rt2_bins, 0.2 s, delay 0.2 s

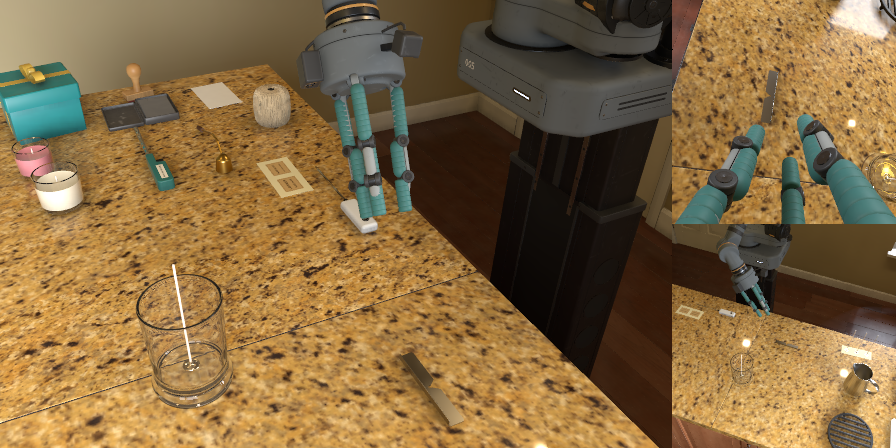R 456 239 188, 9 59 -81, 57 63 53, 38. Camera 769 791 598, -34 -75 -57, -91 42 0

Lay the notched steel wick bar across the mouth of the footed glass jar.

0 129 141 109 131 114 152 224
